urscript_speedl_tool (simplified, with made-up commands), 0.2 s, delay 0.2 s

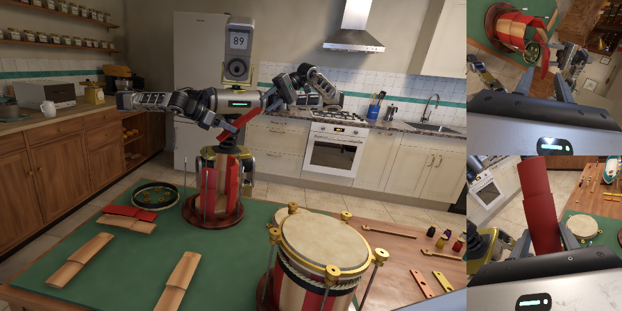R 8 234 893, 86 42 30, 35 -6 -93, 54. L 138 142 947, -73 60 -32, -58 -80 -17, 41. Base. Camera 572, 3 36 93, 100 -8 0

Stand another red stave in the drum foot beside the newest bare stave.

right: speedl(in_tool([0.000, 0.000, 0.000, 0.00, 0.00, 0.00]), a=5)
right: rq_move(153)
left: speedl(in_tool([0.000, 0.000, 0.000, 0.00, 0.00, 0.00]), a=5)
left: rq_move(159)
set_base([0.000, 0.000, -0.17])
